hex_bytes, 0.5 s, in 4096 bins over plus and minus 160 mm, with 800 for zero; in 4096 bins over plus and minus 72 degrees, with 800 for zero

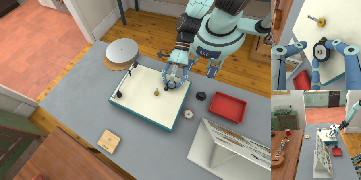R 93 526 305, -29 66 -69, 26 75 61, 48, tips 0 -31 147, 29 16 147, -29 16 147. Base. Camera 625, -13 87 47, 99 15 0

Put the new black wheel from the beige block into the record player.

802813810800800800C3F8007697FF87384B82678E858825800800800
